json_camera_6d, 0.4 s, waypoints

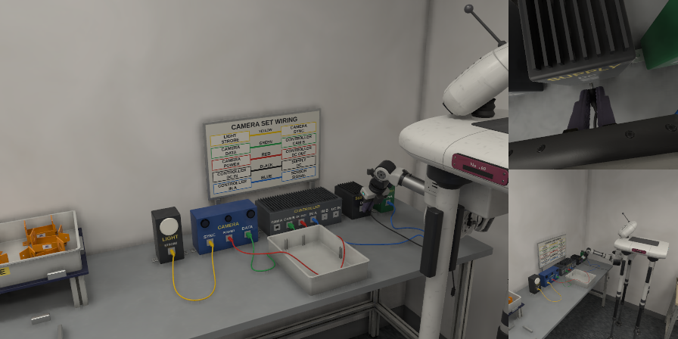R 468 162 1912, -16 71 69, 91 -16 37, 11. Base. Camera 838, -3 -95 -32
{"arm": {"position": [0.468, 0.162, 1.912], "rotation": [-0.375, -0.689, 0.620, 0.913, -0.161, 0.374], "gripper": 0.011}, "base": [0.000, 0.000, 0.000]}

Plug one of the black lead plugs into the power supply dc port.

{"arm": {"position": [0.464, 0.159, 1.922], "rotation": [-0.377, -0.693, 0.615, 0.913, -0.167, 0.372], "gripper": 0.000}, "base": [0.000, 0.000, 0.000]}
